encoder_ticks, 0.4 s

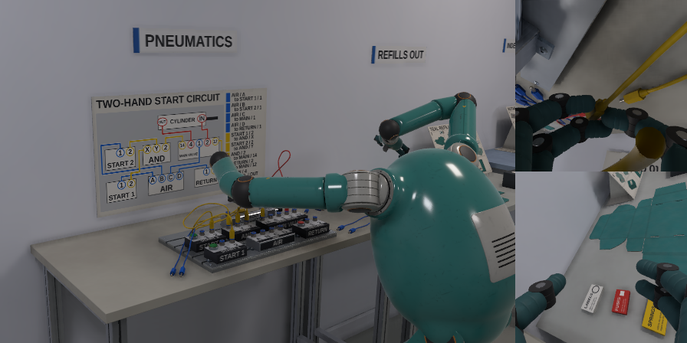R joints 158 87 -121 139 63 -113 -121, 454 -388 1075, 48 -75 -45, -87 -35 -35, 71, tips 0 -45 144, 12 43 145, -12 43 145. L joints 93 56 -52 63 -70 72 58, 668 154 896, 13 -63 -77, 83 49 -26, 0, tips 0 9 129, 12 -13 131, -12 3 129. Torso joints 393. Base. Camera -859 1369 1489, 75 -62 -24, -63 -77 2
3848,3034,672,3632,2769,767,676,71,0,-45,144,12,43,145,-12,43,145,3103,2684,1454,2768,1256,2871,2708,0,0,9,129,12,-13,131,-12,3,129,393,0,0,2048

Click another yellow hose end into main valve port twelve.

3850,3036,673,3632,2770,766,674,71,0,-44,144,12,43,146,-12,44,146,3191,2759,1429,2930,1152,2862,2729,0,0,0,123,12,-3,126,-12,7,126,392,0,0,2048
